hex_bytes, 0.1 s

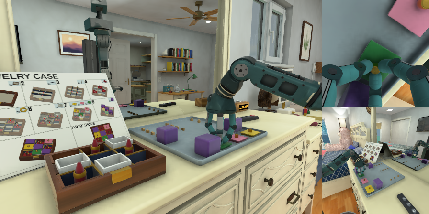R 197 206 589, 0 100 0, 64 0 -77, 9, tips 0 -14 152, 12 7 152, -10 6 152. Base. Camera 238, 0 15 99, 100 2 0

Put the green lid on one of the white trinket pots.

8017FD7A4800800800FFF800800800800800800800800800800800800
